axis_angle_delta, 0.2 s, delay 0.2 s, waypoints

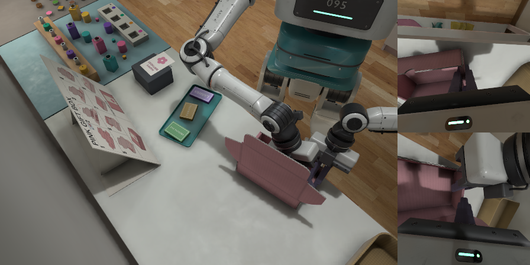R 503 86 81, 15 53 -83, 22 81 55, 0. L 474 96 26, 40 -11 -91, 27 96 0, 9. Base. Camera 932 -29 910, -49 -25 -84, -39 92 -5

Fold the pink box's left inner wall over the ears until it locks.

right position: 0.0 -0.1 -0.5; rotation: -0.87 0.47 -0.15 0.8; gripper: 0.0
left position: 0.0 -0.1 -0.1; rotation: -0.66 0.75 0.01 0.4; gripper: 2.0
base: -0.1 0.0 0.0
